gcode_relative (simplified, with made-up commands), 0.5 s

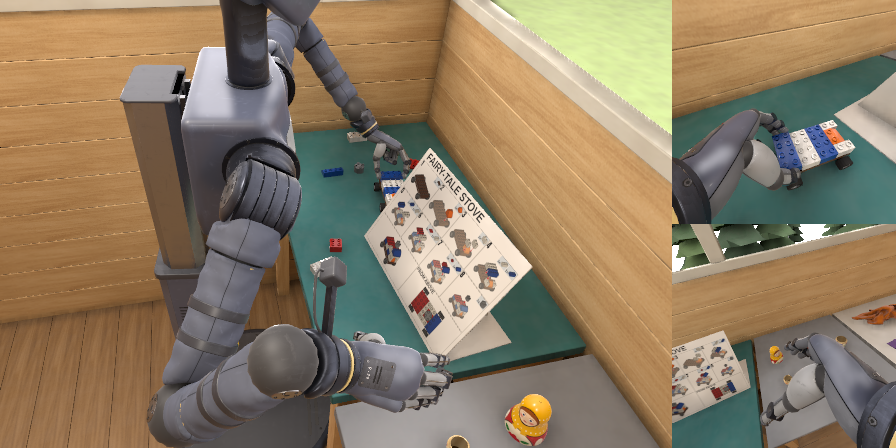R 259 -441 1143, 30 64 -71, 90 -43 0, 96, tips 15 -12 123, 21 106 124, 4 106 125, -13 107 122, -28 104 102. L 423 370 839, 2 -53 -85, -100 -2 -1, 57, tips 15 -13 124, 24 -86 125, 7 -86 125, -10 -43 56, -22 -42 51. Base. Camera 107 -822 1723, 10 74 -67, 99 -9 5

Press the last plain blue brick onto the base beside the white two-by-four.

T2 G91 G1 X-1.5 Y-1.6 Z-5.8 A0.0 B0.0 C0.5 S42.4
